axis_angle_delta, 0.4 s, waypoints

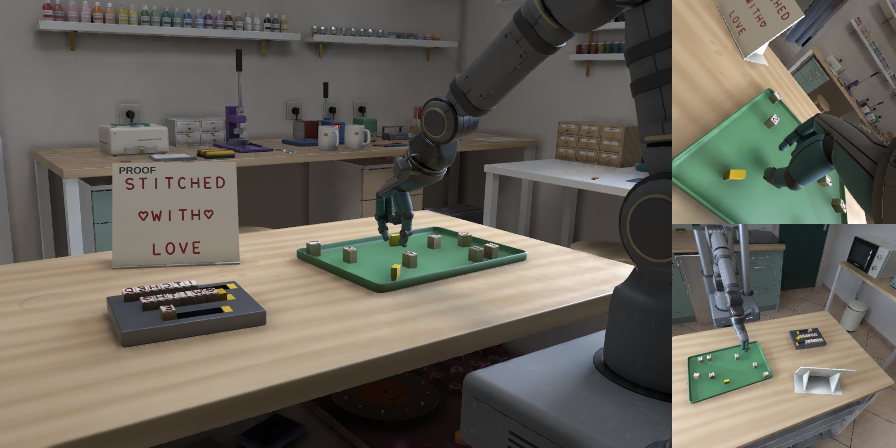R 501 21 61, -1 -3 -100, 100 1 -1, 17, tips 13 19 104, 13 60 105, 5 37 62. Base. Camera -278 638 307, 82 -53 -22, -54 -84 1

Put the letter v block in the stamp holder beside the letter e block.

position: 0.4 -5.8 -0.1; rotation: 0.83 -0.10 0.55 2.3; gripper: 1.7; thumb: 0.0 0.0 0.0; index: 0.0 0.0 0.0; middle: 0.0 0.0 0.0
base: 0.0 0.0 0.0
